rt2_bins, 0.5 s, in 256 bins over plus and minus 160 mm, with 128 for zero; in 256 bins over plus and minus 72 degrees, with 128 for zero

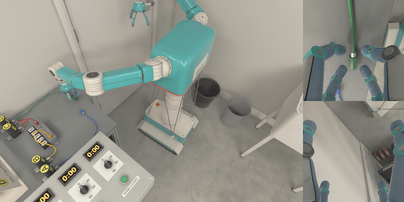R 393 -53 274, 0 0 -100, 0 100 0, 126, tips 0 -73 123, 72 0 123, 0 72 123, -72 0 123. L 463 563 28, -13 1 -99, 67 -74 -10, 34, tips 0 24 123, 24 0 123, 0 -24 123, -24 0 123. Base. Camera -315 883 982, 30 -49 -82, -82 -56 4

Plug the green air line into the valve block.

0 128 128 128 128 128 128 0 128 128 128 128 128 128 128 128 128 128 128 128 127 128 123 128 128 127 186 128 128 128 128 128 128 128 128 128 128 128 128 128 128 128
